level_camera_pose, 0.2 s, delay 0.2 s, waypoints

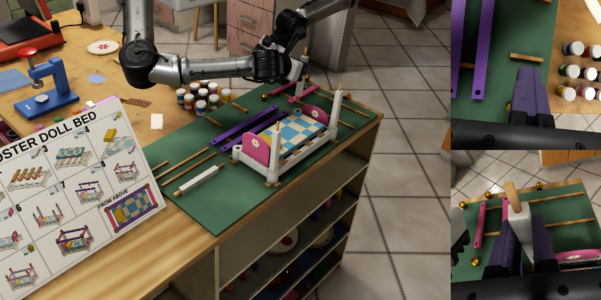R 223 604 1136, 66 38 65, 70 1 -71, 16. L 110 666 1222, -54 79 -28, -67 -21 71, 0. Base. Camera 817, 0 63 78, 100 -1 0
R556651534566538565570501429016 L528666555446579472433479571000 B500500500

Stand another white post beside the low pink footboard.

R556657534567534566570500428000 L527666556445579471433479571000
